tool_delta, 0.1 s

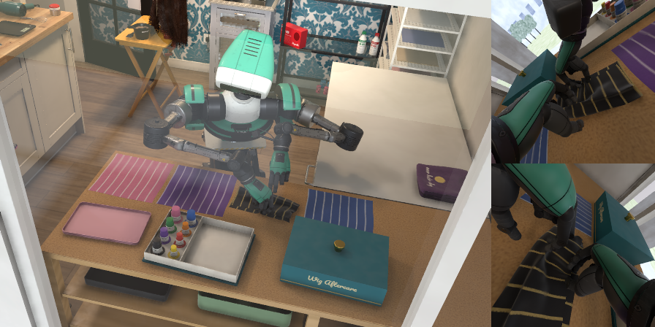R 136 1177 1337, 0 100 6, 91 3 -42, 18, tips 15 32 124, 23 64 125, 6 67 125, -10 40 65, -22 39 59. L 183 1142 1428, -1 100 -9, 9 9 99, 39, tips 15 -20 125, 24 -74 125, 7 -74 125, -10 -41 66, -22 -39 60. Base. Camera 1993, 4 59 81, 100 -7 0

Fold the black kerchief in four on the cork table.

R499496502501500500485t501509497i500495498m500493497r500500497l501501497 L500500500500500500499t500500500i500501500m500500500r500500500l500500500
